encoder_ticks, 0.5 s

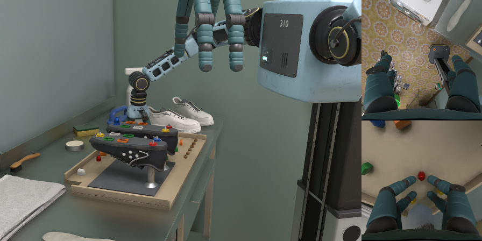R joints 57 76 -90 82 80 -57 -1, 411 -510 941, 2 -8 -100, 98 19 0, 21, tips 18 -19 131, 19 19 131, -19 19 131, -19 -19 131. L joints -11 128 20 93 -52 93 -75, 430 388 1362, 0 0 -100, 0 -100 0, 112, tips 19 66 131, 19 -66 131, -19 -66 131, -19 66 131. Torso joints 888. Base. Camera 574 853 1413, -23 -93 -28, -97 23 3
2702,2915,1020,2985,2961,1400,2040,21,18,-19,131,19,19,131,-19,19,131,-19,-19,131,1926,3510,2279,3106,1457,3111,1194,112,19,66,131,19,-66,131,-19,-66,131,-19,66,131,888,0,0,2048

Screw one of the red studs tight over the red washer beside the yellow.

2688,2901,1016,2964,2962,1420,2035,21,18,-19,131,19,19,131,-19,19,131,-19,-19,131,1927,3510,2279,3106,1457,3111,1195,112,19,66,131,19,-66,131,-19,-66,131,-19,66,131,888,0,0,2048
